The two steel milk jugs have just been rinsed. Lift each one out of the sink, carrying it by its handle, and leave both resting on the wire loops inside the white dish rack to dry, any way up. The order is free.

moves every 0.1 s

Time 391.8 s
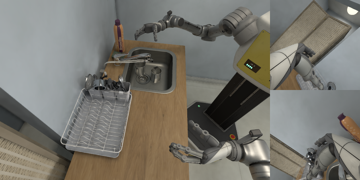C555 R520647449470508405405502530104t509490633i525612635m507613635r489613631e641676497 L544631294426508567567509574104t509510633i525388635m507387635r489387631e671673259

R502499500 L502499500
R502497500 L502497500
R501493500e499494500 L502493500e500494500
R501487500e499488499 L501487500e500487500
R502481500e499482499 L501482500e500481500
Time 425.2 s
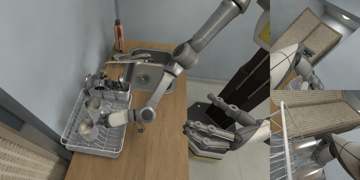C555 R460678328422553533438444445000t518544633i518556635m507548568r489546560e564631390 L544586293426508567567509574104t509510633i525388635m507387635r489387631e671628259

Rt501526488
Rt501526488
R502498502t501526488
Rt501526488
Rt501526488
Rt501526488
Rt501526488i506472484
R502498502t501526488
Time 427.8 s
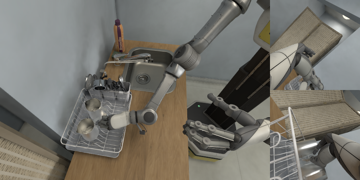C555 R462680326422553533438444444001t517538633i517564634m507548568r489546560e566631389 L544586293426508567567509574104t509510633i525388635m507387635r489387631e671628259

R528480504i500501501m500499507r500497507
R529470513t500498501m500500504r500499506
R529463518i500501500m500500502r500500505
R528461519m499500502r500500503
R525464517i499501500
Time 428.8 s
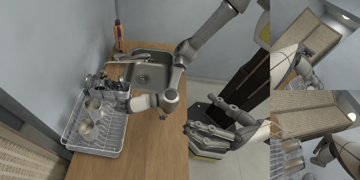C555 R483657334422553533438444444005t516535634i517566635m507546579r489543571e573645413 L544586293426508567567509573104t509510633i525388635m507387635r489387631e671628259

Rm500501502
hold
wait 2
R500499499
hold
R500499500
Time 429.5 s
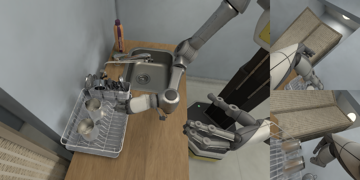C555 R483656334422553533438444444005t516535634i517566635m507547580r489543571e573645412 L544586293426508567567509574104t509510633i525388635m507387635r489387631e671628259

hold
hold
R509496507t500498500i500502500
R518494513t499495500i499505500
R525492517t499491500i500508500
R527491518t499490500i500510500
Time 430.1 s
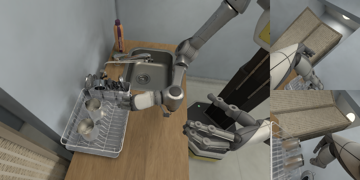C555 R490655338422553533438444444013t515530634i516571635m507547580r489543571e576647417 L544586293426508567567509573104t509510633i525388635m507387635r489387631e671628259

R528491519t498489499i500511500e510507517
R528491519t498489499i499511500
R527492519t498489500i499511500
R527492519t499491500i500509500
R523492516
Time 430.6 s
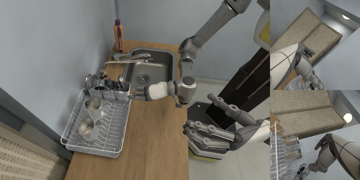C555 R503651346422554533438444444036t513515634i516587635m507547580r489543571e584652428 L544586293426508567567509573104t509510633i525388635m507387635r489387631e671628259

R517494512
R509497506
R504499502
hold
hold
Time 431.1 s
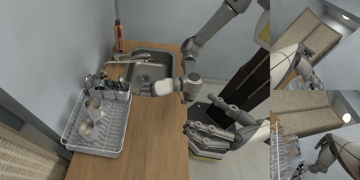C555 R509649350422553533438444444042t512511634i516591635m507547580r489543571e586653430 L544586293426508567567509574104t509510633i525388635m507387635r489387631e671628259

hold
hold
hold
R500499501
hold
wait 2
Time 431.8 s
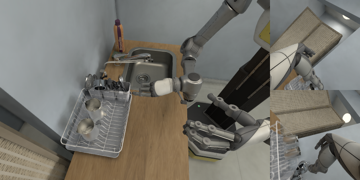C555 R509649350422553533438444444042t512511634i516591635m507547580r489543571e586653430 L544586293426508567567509574104t509510633i525388635m507387635r489387631e671628259

hold
hold
hold
hold
